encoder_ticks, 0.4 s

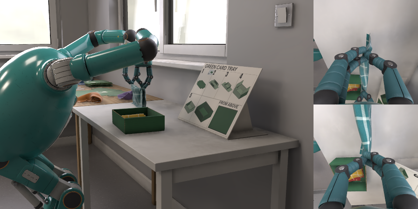R joints 133 52 -70 98 107 -100 79, 490 -46 162, -1 0 -100, 100 0 -1, 0, tips 0 -5 146, 12 1 145, -12 6 148. L joints 146 69 -90 107 -66 89 68, 489 136 162, 1 0 -100, 100 0 1, 0, tips 0 4 145, 12 -6 147, -12 -1 145. Torso joints 274. Base. Camera -93 -1705 365, 36 92 -17, 93 -37 -1
3566,2636,1253,3165,3260,908,2944,0,0,-5,146,12,1,145,-12,6,148,3705,2829,1027,3264,1296,3066,2817,0,0,4,145,12,-6,147,-12,-1,145,274,0,0,2048

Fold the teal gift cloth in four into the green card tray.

3580,2662,1256,3274,3300,930,3033,0,0,4,140,12,-3,143,-12,-4,143,3733,2866,1023,3373,1321,3047,2886,0,0,-3,141,12,2,143,-12,2,143,274,0,0,2048
